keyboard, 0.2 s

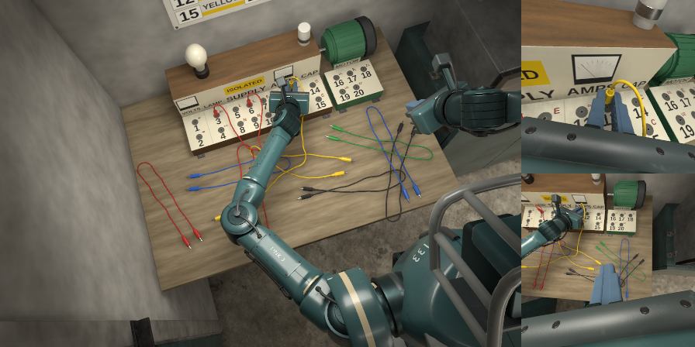R 258 792 416, -24 84 49, 84 -8 54, 0. L 9 1100 662, 8 51 85, 100 -1 -9, 11. Base. Camera 2051, -7 94 33, 100 8 0

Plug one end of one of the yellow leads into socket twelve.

L> d8 f1 s9 x5
